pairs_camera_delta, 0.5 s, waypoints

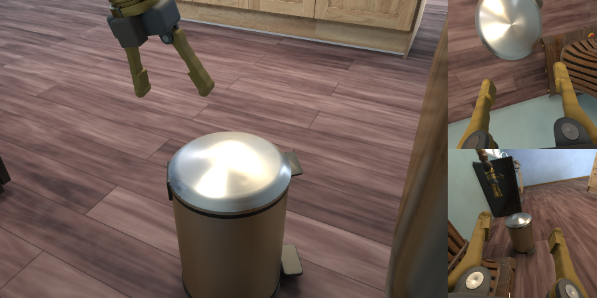R 527 -109 460, -89 -19 41, 44 -16 88, 100. L -76 -93 566, 28 76 59, 87 5 -48, 100. Camera 848, -2 -80 -59

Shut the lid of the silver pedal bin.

R: position x=+0 y=+0 z=+0 rotation rx=+0.0 ry=+0.1 rz=+0.0 | L: position x=-2 y=-2 z=-2 rotation rx=-0.1 ry=+0.0 rz=+0.1
